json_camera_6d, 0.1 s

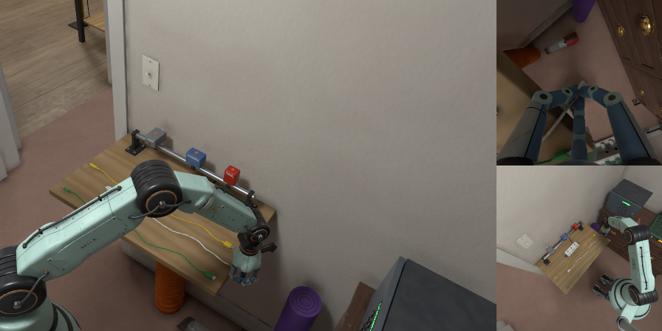R -17 359 1361, -13 76 64, -4 64 -77, 4, tips 0 -10 146, 7 4 146, -9 5 147. Base. Camera 1150, 16 -72 -67
{"arm": {"position": [-0.017, 0.359, 1.361], "rotation": [0.990, 0.129, 0.052, -0.043, 0.642, -0.765], "gripper": 0.004, "thumb": [0.000, -0.010, 0.146], "index": [0.007, 0.004, 0.146], "middle": [-0.009, 0.005, 0.147]}, "base": [0.000, 0.000, 0.000]}

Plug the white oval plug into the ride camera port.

{"arm": {"position": [-0.017, 0.359, 1.361], "rotation": [0.990, 0.129, 0.052, -0.043, 0.642, -0.765], "gripper": 0.000, "thumb": [0.000, -0.006, 0.145], "index": [0.003, 0.002, 0.144], "middle": [-0.002, 0.001, 0.144]}, "base": [0.000, 0.000, 0.000]}
